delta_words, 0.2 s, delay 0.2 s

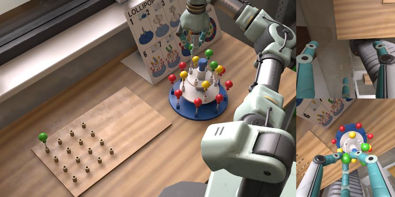R 143 889 1034, 0 100 -1, 90 0 -44, 21, tips 0 -16 146, 17 10 146, -17 9 146. L -259 784 261, 0 100 0, 31 0 95, 142, tips 0 82 147, 71 -41 147, -71 -41 147. Base. Camera 1887, 0 74 67, 100 0 0

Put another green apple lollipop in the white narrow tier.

R right 4 down 10 away 4 tipaway 0 close 14t500508496i489495496m510493495 L right 0 tipaway 0 B500500500
